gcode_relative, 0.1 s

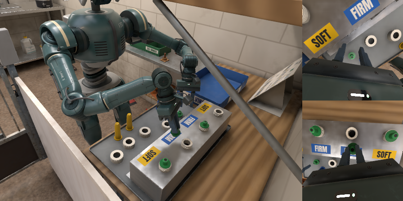R 576 -73 183, 34 11 -93, 28 -96 -1, 18. L 484 157 123, 24 -25 -94, -74 -67 -1, 40. Base. Camera 844 -551 690, -52 62 -58, 75 67 5

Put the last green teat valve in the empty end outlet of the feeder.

T1 G91 G1 X0.4 Y-0.3 Z0.3 A0.0 B0.0 C0.0 S12.3
T2 G91 G1 X-12.2 Y8.7 Z-12.2 A0.0 B0.2 C-2.0 S39.7
